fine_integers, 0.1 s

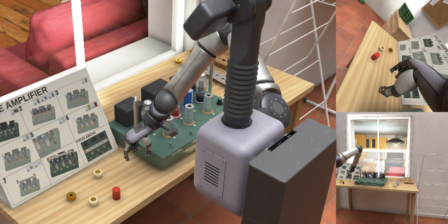R 439 -59 98, 0 -1 -100, 51 86 -1, 31, tips 13 9 104, 13 70 106, 5 37 63, -9 34 56. Base. Camera -491 815 1080, 57 -62 -54, -73 -69 2
43889,-5926,9800,8279,30221,-182,3119,1261,929,10445,1271,6958,10552,512,3659,6255,-858,3373,5556,0,0,0

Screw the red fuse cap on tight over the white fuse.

43056,1538,6838,4132,31084,36,3139,1271,897,10446,1268,6940,10551,513,3660,6266,-856,3373,5566,-1,17,-1
